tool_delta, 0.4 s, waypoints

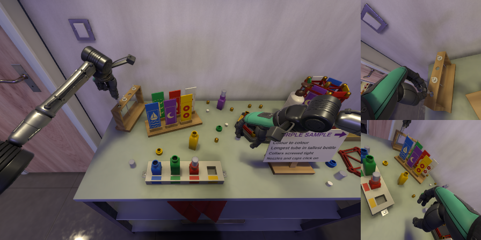R 227 396 311, 1 100 1, -49 0 87, 38, tips 15 20 125, 24 73 126, 6 74 125, -10 41 66, -21 39 59. L -286 367 532, 0 100 1, 51 1 -86, 5, tips 15 -37 124, 24 -58 126, 6 -56 125, -10 -41 57, -22 -41 52. Base. Head 0 40. Camera 1362, 0 70 72, 100 0 0

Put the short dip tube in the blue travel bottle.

R500500500500500500499t500500500i500500500m500501500r500500499l501500500 L501503435500500506495t502490497i499506498m500502499r499499500l500500499 B500500500
